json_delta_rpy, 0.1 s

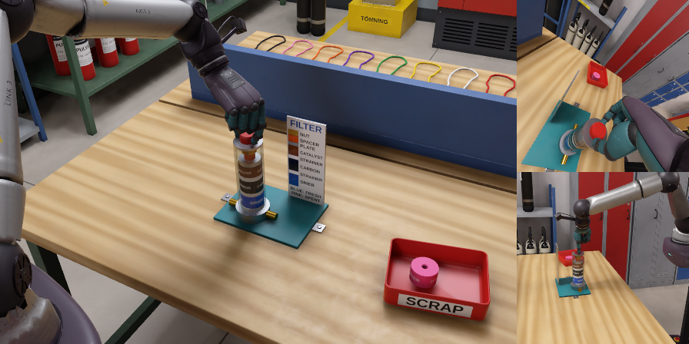R 600 109 206, 1 1 -100, 2 -100 -1, 14, tips 14 27 124, 15 66 125, 7 45 63, -10 42 56, -22 42 51. Base. Camera -23 -532 762, 58 57 -59, 68 -73 -5

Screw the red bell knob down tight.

{"arm": {"position": {"x": 0.4, "y": -0.3, "z": -0.2}, "grip": 0.00, "thumb": {"thumb_x": 1.5, "thumb_y": -0.6, "thumb_z": -0.6}, "ring": {"ring_x": 0.5, "ring_y": 1.5, "ring_z": -0.7}}}
